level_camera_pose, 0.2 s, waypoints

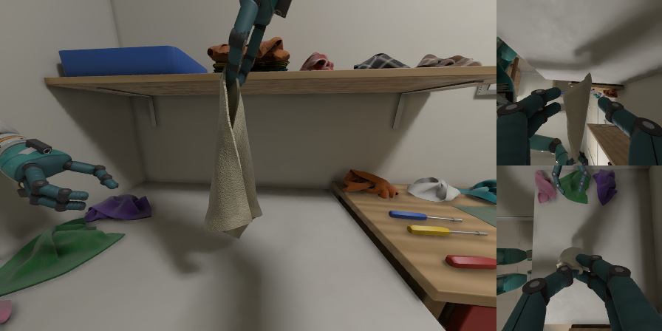R -25 -60 302, -37 93 3, 7 -1 100, 0, tips 0 -5 145, 12 3 147, -12 0 146. L -305 145 299, 87 50 -5, 5 1 100, 51, tips 0 35 145, 12 -33 147, -12 -33 146. Base. Head 3 17. Camera 1085, 0 30 96, 100 0 0
R494485325463593503507499600000t500500500i500500500m500500500 L424536325587550495505501600051t500500500i500500500m500500500 B500500500 E500500

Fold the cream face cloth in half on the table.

Rt500532478i500473483m500476484 Lt500501500 E501500
